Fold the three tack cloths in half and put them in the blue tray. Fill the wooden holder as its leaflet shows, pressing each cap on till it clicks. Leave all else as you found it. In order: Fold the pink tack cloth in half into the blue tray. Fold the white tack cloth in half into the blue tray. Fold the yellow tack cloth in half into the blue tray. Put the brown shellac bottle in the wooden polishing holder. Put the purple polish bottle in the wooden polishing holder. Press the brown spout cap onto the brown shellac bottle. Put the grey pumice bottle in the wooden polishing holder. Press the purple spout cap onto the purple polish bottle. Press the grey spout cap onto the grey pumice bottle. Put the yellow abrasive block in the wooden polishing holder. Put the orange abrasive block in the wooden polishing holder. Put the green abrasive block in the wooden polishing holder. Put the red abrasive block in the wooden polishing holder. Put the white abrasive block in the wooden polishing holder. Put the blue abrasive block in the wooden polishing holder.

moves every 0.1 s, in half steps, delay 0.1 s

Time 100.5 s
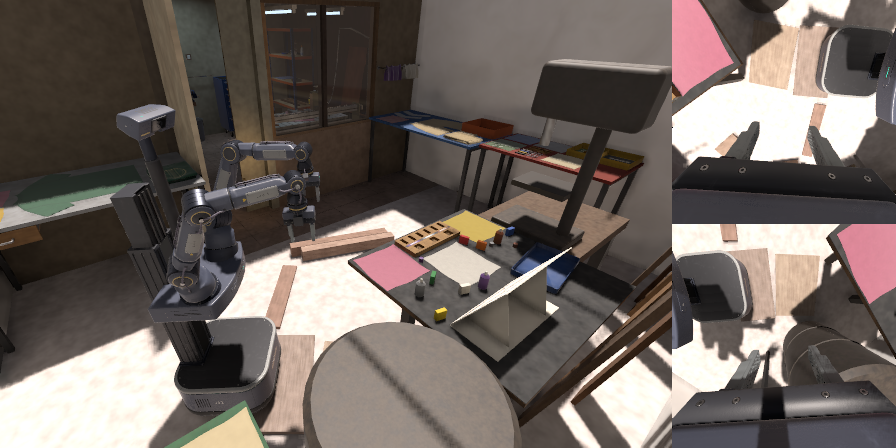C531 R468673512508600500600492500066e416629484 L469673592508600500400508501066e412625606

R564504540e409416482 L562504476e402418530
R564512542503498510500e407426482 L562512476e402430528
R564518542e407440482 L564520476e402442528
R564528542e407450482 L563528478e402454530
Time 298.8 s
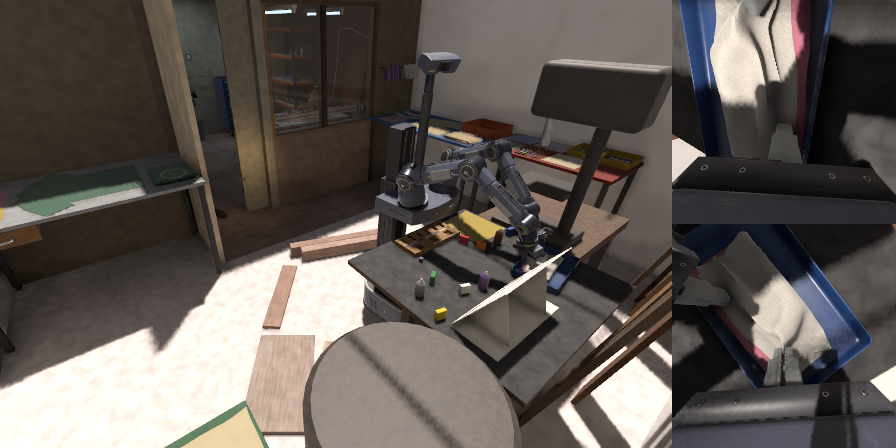C531 R714731545540592502521493402003e643634589 L734739572526592471437539568000e692632642

R500498502
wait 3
R490496499494492504500
R482494499486486505500
R478492497484484505500
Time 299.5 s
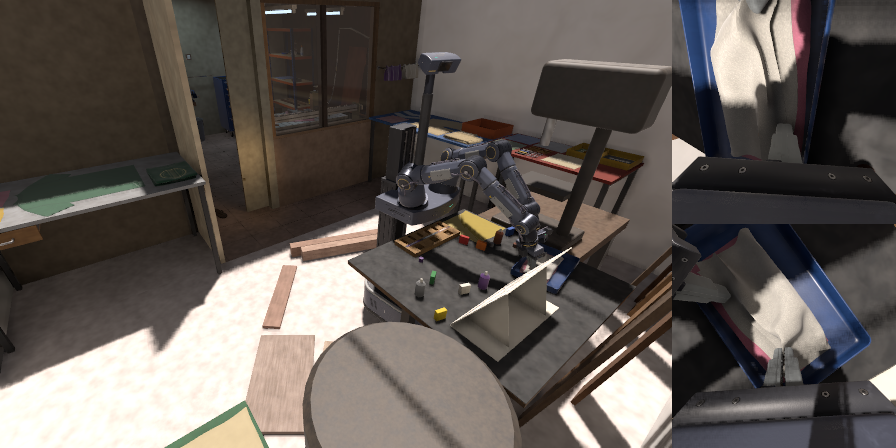C531 R713730544538593500526489404003e643633590 L734739572526592471437539568000e692632642

R478494497484484505500
R480496495484484507500
R482498495481484509500
R484498495481484509500
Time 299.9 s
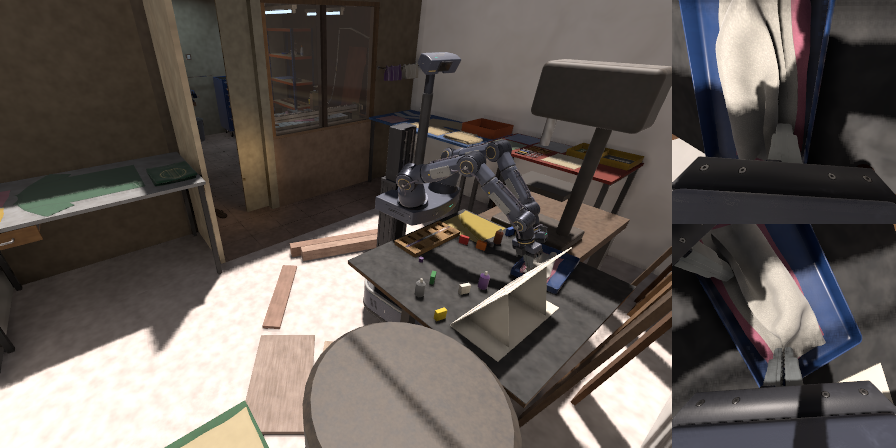C531 R709730543534594493538479410003e642629592 L734739572526592471437539568000e692632642

R486498495482486507500
R490502495486488505500
R498508494490492503500
R502512492492494502500
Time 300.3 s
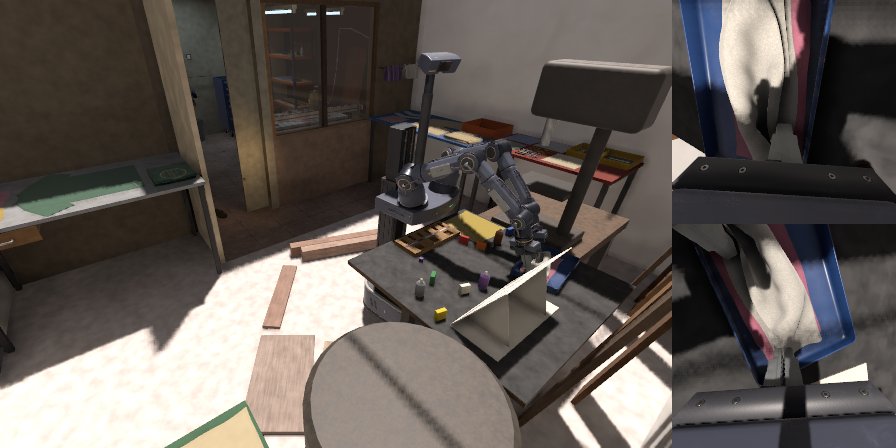C531 R707731542531594486546472416003e643628594 L734739572526592471437539568000e692632642

R502510494492494502500
R502508494494494502500e512514501
R504508492e512516499
R506506492500498500500
